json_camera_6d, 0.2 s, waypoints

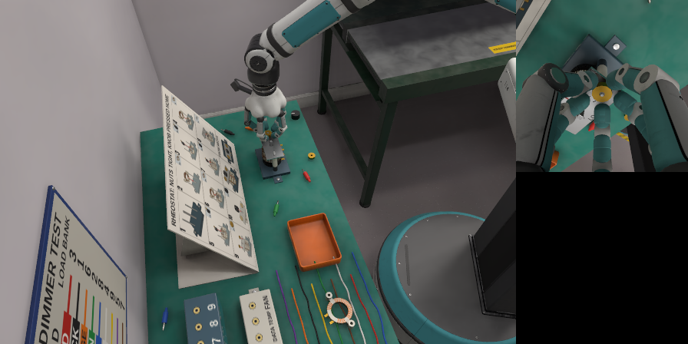R 27 -114 1094, 7 62 78, 100 -4 -6, 24, tips 0 -20 147, 19 -6 147, 12 16 147, -12 16 147, -20 -7 147. Camera 884, -7 -62 -78
{"arm": {"position": [0.027, -0.114, 1.094], "rotation": [0.010, -0.784, 0.621, 0.997, -0.037, -0.063], "gripper": 0.024, "thumb": [0.000, -0.020, 0.147], "index": [0.019, -0.006, 0.147], "middle": [0.012, 0.016, 0.147], "ring": [-0.012, 0.016, 0.147], "little": [-0.020, -0.007, 0.147]}}

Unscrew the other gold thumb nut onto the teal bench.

{"arm": {"position": [0.028, -0.113, 1.095], "rotation": [0.004, -0.784, 0.620, 0.997, -0.042, -0.060], "gripper": 0.023, "thumb": [0.000, -0.018, 0.147], "index": [0.018, -0.006, 0.147], "middle": [0.011, 0.015, 0.147], "ring": [-0.011, 0.015, 0.147], "little": [-0.018, -0.006, 0.147]}}
